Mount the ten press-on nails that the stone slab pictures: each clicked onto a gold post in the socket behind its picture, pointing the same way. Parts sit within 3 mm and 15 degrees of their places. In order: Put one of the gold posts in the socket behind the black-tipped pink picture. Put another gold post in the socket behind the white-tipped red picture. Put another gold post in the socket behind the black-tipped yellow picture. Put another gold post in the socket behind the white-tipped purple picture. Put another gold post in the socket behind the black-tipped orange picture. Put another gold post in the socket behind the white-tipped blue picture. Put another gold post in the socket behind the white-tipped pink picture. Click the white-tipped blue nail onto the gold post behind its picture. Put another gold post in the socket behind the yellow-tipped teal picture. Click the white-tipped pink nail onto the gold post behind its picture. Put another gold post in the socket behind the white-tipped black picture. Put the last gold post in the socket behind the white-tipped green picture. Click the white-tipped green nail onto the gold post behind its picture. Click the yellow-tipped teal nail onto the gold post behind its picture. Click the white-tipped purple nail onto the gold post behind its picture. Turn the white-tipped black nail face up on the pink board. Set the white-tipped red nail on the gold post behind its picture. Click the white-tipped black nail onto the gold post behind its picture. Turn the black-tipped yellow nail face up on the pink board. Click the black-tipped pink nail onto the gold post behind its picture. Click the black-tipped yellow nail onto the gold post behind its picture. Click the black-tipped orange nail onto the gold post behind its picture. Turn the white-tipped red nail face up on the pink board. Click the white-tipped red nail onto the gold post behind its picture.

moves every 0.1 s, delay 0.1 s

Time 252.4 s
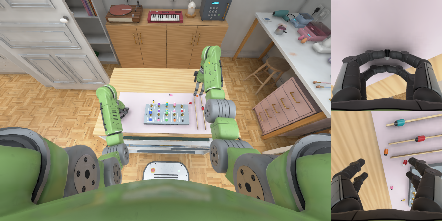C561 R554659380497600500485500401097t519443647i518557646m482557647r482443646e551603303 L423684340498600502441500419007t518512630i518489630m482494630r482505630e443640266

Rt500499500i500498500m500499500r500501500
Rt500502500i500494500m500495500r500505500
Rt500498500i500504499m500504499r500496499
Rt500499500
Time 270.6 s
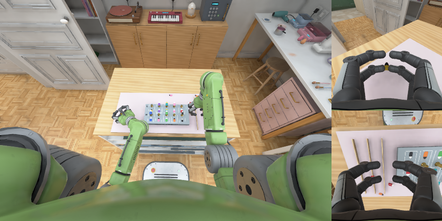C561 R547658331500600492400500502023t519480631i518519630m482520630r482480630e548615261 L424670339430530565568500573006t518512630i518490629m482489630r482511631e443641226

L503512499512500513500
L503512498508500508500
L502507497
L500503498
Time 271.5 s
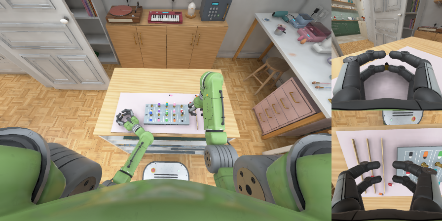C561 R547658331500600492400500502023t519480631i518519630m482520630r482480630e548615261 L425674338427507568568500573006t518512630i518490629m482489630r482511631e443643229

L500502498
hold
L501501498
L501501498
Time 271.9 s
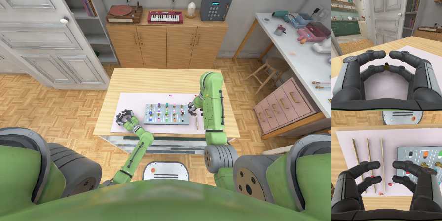C561 R547658331500600492400500502023t519480631i518519630m482520630r482480630e548615261 L425675338427507568568500573006t518512630i518490629m482489630r482511631e443643229

L502501498
L502501498
L502500497
L501500497
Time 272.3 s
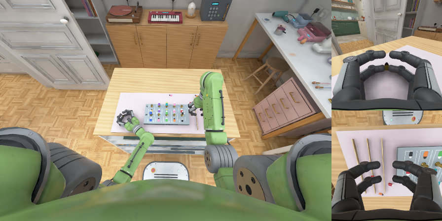C561 R547658331500600492400500502023t519480631i518519630m482520630r482480630e548615261 L426676338427507568568500573006t518512630i518490629m482489630r482511631e443643229

L501500497
L502501497
L502501497
L502501497
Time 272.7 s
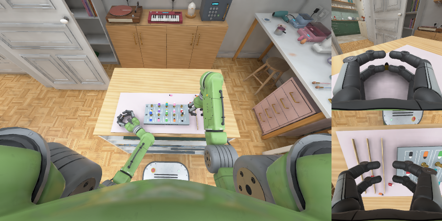C561 R547658331500600492400500502023t519480631i518519630m482520630r482480630e548615261 L426676337427507568568500573006t518512630i518490629m482489630r482511631e443643229

L502501497
L502501497
L502501497
L502500497499500499500
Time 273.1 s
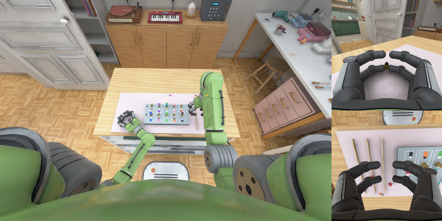C561 R547658331500600492400500502023t519480631i518519630m482520630r482480630e548615261 L427676336427507568568500573006t518512630i518490629m482489631r482511631e442643229

L502500497
L502500498499500499500
L501500498499500499500
L501501498498500498500
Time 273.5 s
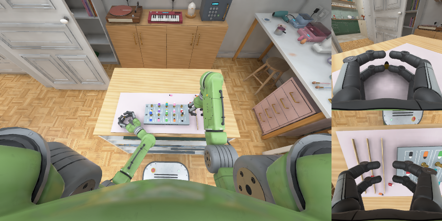C561 R547658331500600492400500502023t519480631i518519630m482520630r482480630e548615261 L428677335427509568568500573006t518512630i518490629m482489630r482511631e442643229

L502501497498500497500
L502501497497500497500
L502500497498500498500
L501500498498500498500
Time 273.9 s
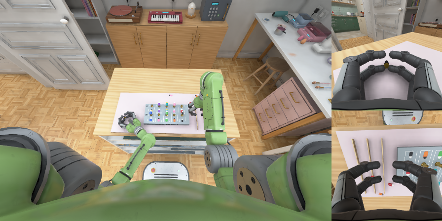C561 R547658331500600492400500502023t519480631i518519630m482520630r482480630e548615261 L429677335428514568568500573006t518512630i518490629m482489630r482511631e441642228

L501500497t500499500i500501500m500504499r500496498
L502500497499500498500
Lm500504498
Li500501500
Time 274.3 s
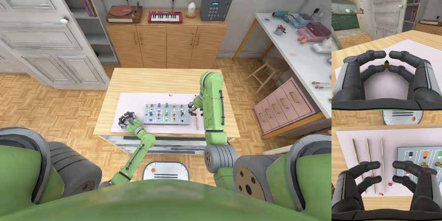C561 R547658331500600492400500502023t519480631i518519630m482520630r482480630e548615261 L429678334428517567568500573004t518511630i518491629m482489631r482511631e440642227

hold
hold
Li500499500m500502498r500497498
Lt500501501i500497501m500500499r500500499
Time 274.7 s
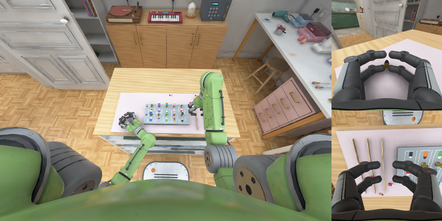C561 R547658331500600492400500502023t519480631i518519630m482520630r482480630e548615261 L429678334428517567568500573003t518511630i518492629m482489631r482511631e440642227

Lt500502501i500496501m500498500r500502500
Li500496501m500498500
hold
hold
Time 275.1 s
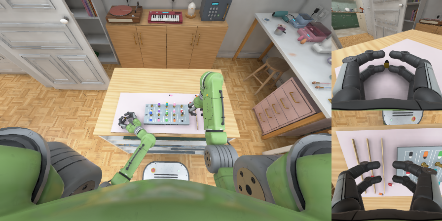C561 R547658331500600492400500502023t519480631i518519630m482520630r482480630e548615261 L429678334428517567568500573008t518513630i518488630m482488631r482512630e440642227

hold
Lt500502500i500498500m500498500r500503500
Lt500507500i500493500m500493500r500507500
Lt500507500r500507500
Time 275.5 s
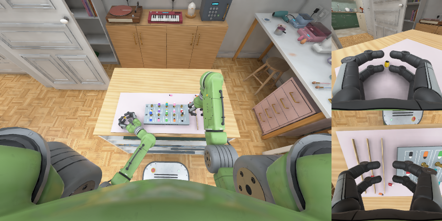C561 R547658331500600492400500502023t519480631i518519630m482520630r482480630e548615261 L429678334428517567568500573012t518514630i518486630m482486631r482514631e440642227

hold
hold
hold
hold
hold
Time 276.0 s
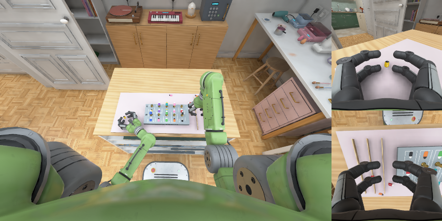C561 R547658331500600492400500502023t519480631i518519630m482520630r482480630e548615261 L429678334428517567568500573024t518520631i518480631m482480631r482520631e440642227

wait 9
L501499499
hold
hold
hold
L500495499
L499490500499500499500
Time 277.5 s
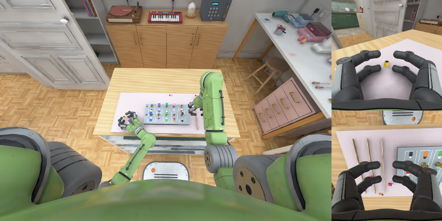C561 R547658331500600492400500502023t519480631i518519630m482520630r482480630e548615261 L429677334428517567568500573024t518520631i518480631m482480631r482520631e440642227

L496485502492500491500
L492482505483499482500
L488476509474499473500
L486473511469500467500
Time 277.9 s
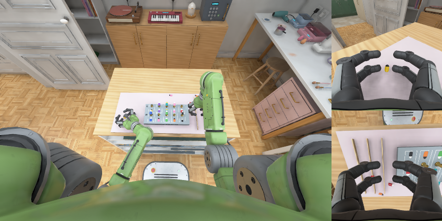C561 R547658331500600492400500502023t519480631i518519630m482520630r482480630e548615261 L426671336434546559567501574024t518520631i518480631m482480631r482520631e443640226

L488473512472501468500
L493479510478500473500i500499500
L499490505487494478500
L504498500495486480500t500501500m500499500r500501500
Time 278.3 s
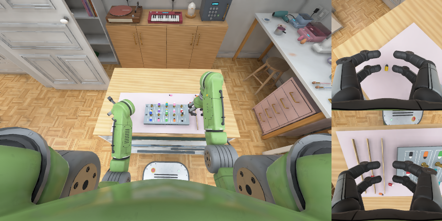C561 R547658330500600492400500502023t519480631i518519630m482520630r482480630e548615261 L424664339460583538565497576025t518520630i518480631m482480631r482520631e449638243

L508504496498476479500i500499500
L510504495499468477500i500499500m500498500r500502500
L511505495497464476500t500501500r500501500
L511505496495463477500t500501500i500499500r500501500
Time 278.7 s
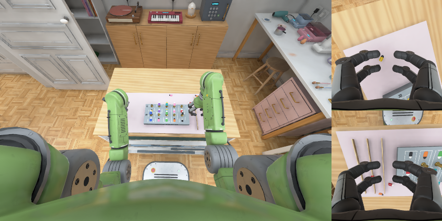C561 R547658330500600492400500502023t519480631i518519630m482520630r482480630e548615261 L428666338476594523526484595027t518521630i518479631m482478631r482522631e449637253

L510506496493463479500t500501500i500499500r500501500
L510506496492464481500t500501500i500499500m500499500
L509505496491468485500t500501500i500499500
L507503497492475489500
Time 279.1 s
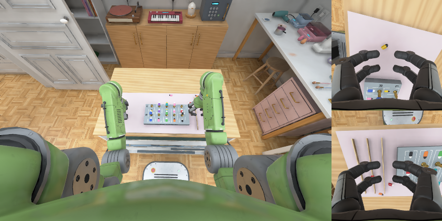C561 R547658330500600492400500502023t519480631i518519630m482520630r482480630e548615260 L433668336495600505474494596029t518522630i518478631m482477631r482523631e447634262

L505501498495485494500
Re500501501 L502500498e499493501
hold
hold
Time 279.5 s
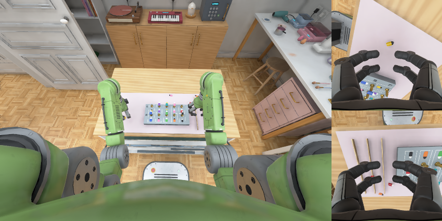C561 R547659330500600492400500502023t519480631i518519630m482520630r482480630e548617260 L434670335500600500461500592030t518523630i518477631m482477631r482523631e446632263

hold
hold
L500500499500494499500t500497501i500503500m500503500r500497500
L500500498500485499500t500498500i500503499m500503499r500497499
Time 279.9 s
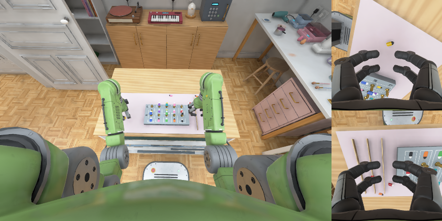C561 R547659330500600492400500502023t519480631i518519630m482520630r482480630e548617261 L434670335500600500458500591029t518522631i518478631m482478631r482522631e446632263

L499501497499472499500t500496498i500506497m500507497r500494497
L498501496498462499500t500500499i500501500m500501500r500499500
L498501496497456499500t500499499i500502499m500503499r500497499
L498501495496454499500t500500501i500500501m500500501r500500501
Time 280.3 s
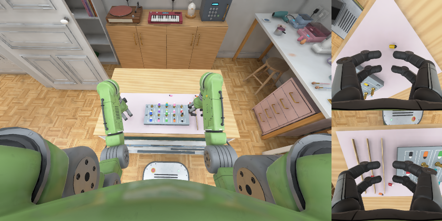C561 R547659330500600492400500502023t519480631i518519630m482520630r482480630e548616261 L433670334502600498426503567023t518520630i518481629m482482630r482519630e446633264

L498502495496453500500i500501500m500502500r500499500
L498501495496453500500t500497500i500505499m500505499r500496499
L499502495496453500500t500499500i500501500m500501500r500499500
L499502495495453501500i500499501m500498501r500501501
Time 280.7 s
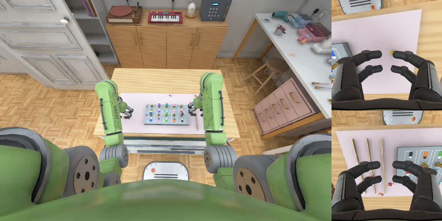C561 R547659330500600492400500502023t519480631i518519630m482520630r482480630e548616260 L433672332505600494400505499018t518518630i518484629m482485629r482516629e445632264

L498504496495454502500
L498507496495457502500
L499511497497467501500
L500512498498478501500
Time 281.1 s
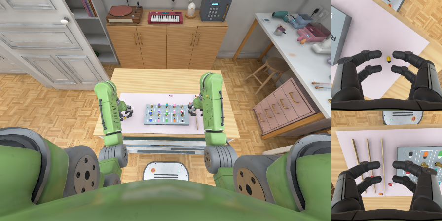C561 R547659330500600492400500502023t519480631i518519630m482520630r482480630e548617261 L432675331507599491418501443021t518518630i518482630m482482631r482518631e445633264

L500508498499489500500
hold
L500500499
hold
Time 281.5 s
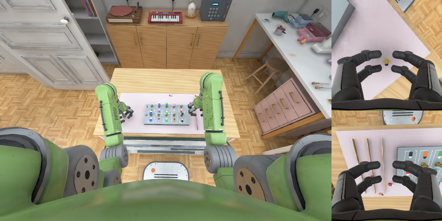C561 R547659330500600492400500502023t519480631i518519630m482520630r482480630e548616261 L432677331508599491423500436021t518518630i518482630m482482631r482518631e445635264

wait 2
L500512500500499500500
L499524500500498500500e500509498
L499523500500498500500
L500512500
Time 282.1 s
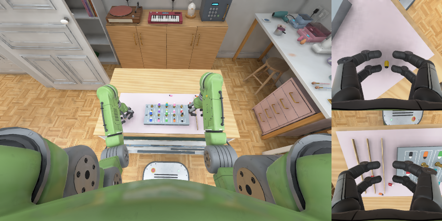C561 R547659330500600492400500502023t519480631i518519630m482520630r482480630e548617261 L432682331508599491424500435021t518518630i518482630m482482631r482518631e445637264

L500504499
hold
hold
hold
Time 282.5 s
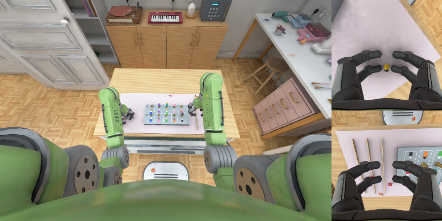C561 R547659330500600492400500502023t519480631i518519630m482520630r482480630e548617261 L432685331508599491425500434021t518518630i518482630m482482630r482518630e445638263

L500498499
L500496499t500497500i500503500m500502500r500498500
Lt500495500i500505500m500505500r500495500
hold
Lt500496500i500505500m500505500r500495500
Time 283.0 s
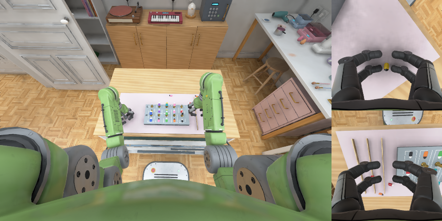C561 R547659330500600492400500502023t519480631i518519630m482520630r482480630e548617260 L432684331508599491425500434014t518515630i518485630m482484630r482515630e445638263

Li500505500m500505500r500495500
Lt500497500
Lt500497500
Lt500500499i500502498m500503498r500497498
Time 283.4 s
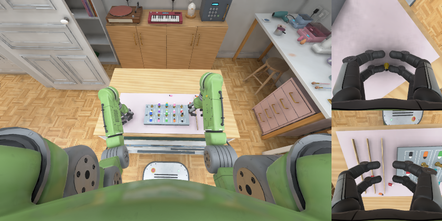C561 R547659330500600492400500502023t519480631i518519630m482520630r482480630e548617260 L432684331508599491425500434006t518511630i518490630m482489631r482511631e445638263

hold
hold
Li500501500
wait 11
L501497499
L501493499
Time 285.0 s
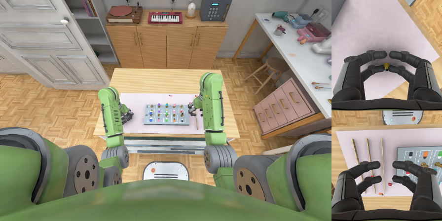C561 R547659330500600492400500502023t519480631i518519630m482520630r482480630e548617260 L432684331508599491425500434004t518512629i518492629m482489631r482511630e445637263

L500485499
L500478499
L500474499
L500476499500501500500
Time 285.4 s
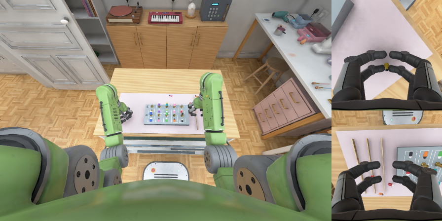C561 R547659330500600492400500502023t519480631i518519630m482520630r482480630e548617260 L432676331508599491425500434004t518512629i518492629m482489631r482511630e445634264

L499483500502509501500
L498492500504520503500
L498496501506531504500
L498496502507538505500
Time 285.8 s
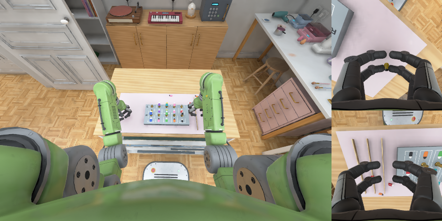C561 R547659330500600492400500502023t519480631i518519630m482520630r482480630e548617261 L431672331504600494414501449004t518512629i518492629m482488631r482511630e445631264

L497496503507542506500
L497496502506542507500
L497496503505542508500
L497496502504542509500
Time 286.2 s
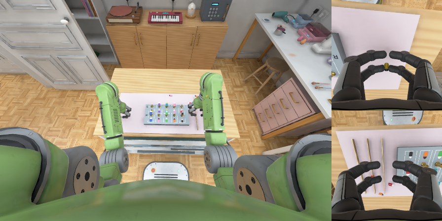C561 R547659330500600492400500502023t519480631i518519630m482520630r482480630e548617261 L430670333495600503400495505004t518512629i518492629m482488631r482511630e446632260

L497496502503541511500
L497495502502541512500
L497496503501541513500
L497496502500541513500
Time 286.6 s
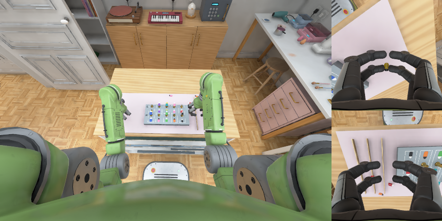C561 R547659330500600492400500502023t519480631i518519630m482520630r482480630e548617261 L428669335483598514427478565004t518512629i518492629m482488631r482511630e448632254

L497496502499540514500
L496496502498540515500
L497496502497540516500
L497496503496539518500
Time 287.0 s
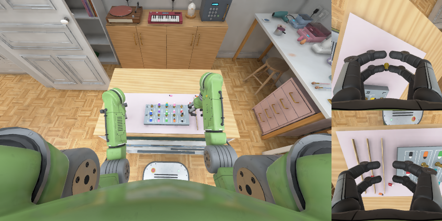C561 R547659330500600492400500502023t519480631i518519630m482520630r482480630e548617261 L426667337474594524479470593004t518512629i518492629m482489631r482511630e449632249

L497496502495538519500
L497497502493538519500
L496496502492537520500
L497497502492536520500
